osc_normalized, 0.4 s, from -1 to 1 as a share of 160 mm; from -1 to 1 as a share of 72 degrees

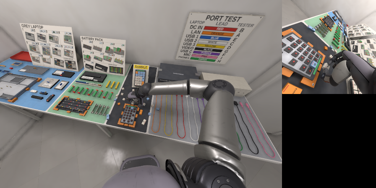R 488 -4 47, 0 -1 -100, 54 84 -1, 6, tips 15 25 91, 15 50 92, 5 37 56, -8 35 50. Base. Head -8 52. Camera 125 -12 605, 61 -8 -79, -14 -99 0

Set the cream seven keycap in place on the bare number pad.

[-0.143, 0.146, 0.000, 0.003, -0.002, -0.458, 1.00, 0.000, 0.000, 0.000, 0.000, 0.000, 0.000, 0.000, 0.000, 0.000, 0.000, 0.000, 0.000, 0.000, 0.000, 0.000, 0.000, 0.000]
